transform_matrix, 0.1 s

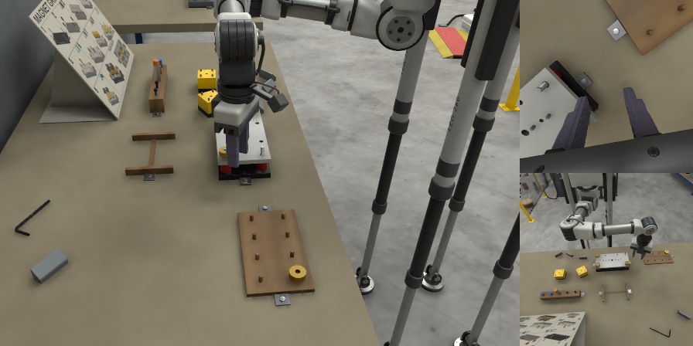R 634 286 98, 0 0 -100, 42 91 0, 40. Base. Camera 688 1062 608, -10 -81 -58, -99 11 2
matrix: -0.908 0.418 -0.004 0.634 0.418 0.908 0.000 0.286 0.004 -0.002 -1.000 0.098; gripper: 0.040
base: 0.000 0.000 0.000

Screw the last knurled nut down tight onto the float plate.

matrix: -1.000 -0.031 -0.003 0.619 -0.031 1.000 -0.002 0.332 0.004 -0.002 -1.000 0.098
